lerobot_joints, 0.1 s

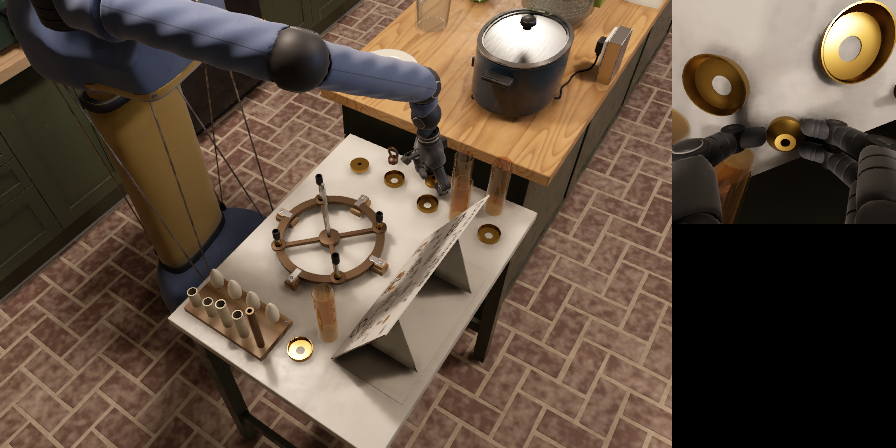R joints 89 1 -127 78 -47 2 30, 800 146 5, 9 11 -99, -76 65 0, 38, tips 0 -31 158, 15 29 160, -15 29 160. Torso joints 836. Base. Camera 1180 -1000 1255, -34 54 -77, 88 46 -7
{"j1.pos": 89.0, "j2.pos": 1.0, "j3.pos": -126.9, "j4.pos": 78.0, "j5.pos": -46.6, "j6.pos": 1.7, "j7.pos": 30.3, "grip.pos": 25, "thumb_x.pos": 0.0, "thumb_y.pos": -31.4, "thumb_z.pos": 158.4, "index_x.pos": 15.2, "index_y.pos": 28.8, "index_z.pos": 159.5, "middle_x.pos": -15.2, "middle_y.pos": 29.3, "middle_z.pos": 160.0, "t1.pos": 836.0, "forward.pos": 0.0, "left.pos": 0.0, "turn_left.pos": 0.0}

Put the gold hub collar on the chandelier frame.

{"j1.pos": 89.2, "j2.pos": 1.1, "j3.pos": -126.8, "j4.pos": 78.2, "j5.pos": -46.6, "j6.pos": 1.5, "j7.pos": 30.3, "grip.pos": 14, "thumb_x.pos": 0.0, "thumb_y.pos": -27.8, "thumb_z.pos": 157.7, "index_x.pos": 15.2, "index_y.pos": 27.8, "index_z.pos": 159.3, "middle_x.pos": -15.2, "middle_y.pos": 26.1, "middle_z.pos": 159.5, "t1.pos": 835.9, "forward.pos": -0.2, "left.pos": 0.2, "turn_left.pos": 0.0}
